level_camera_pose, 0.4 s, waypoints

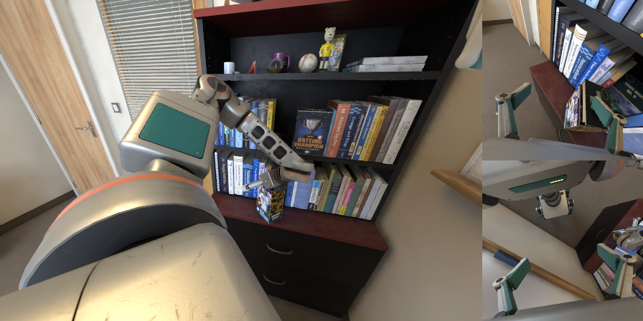R 232 -9 90, 0 100 0, -48 0 87, 144. L 75 417 609, -39 65 66, 86 0 51, 134. Camera 1404, 0 44 90, 100 0 0
R558498272500600500452500587144 L519604402461565566586500551134

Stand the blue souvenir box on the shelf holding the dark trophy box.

L518608402461565565586500551134
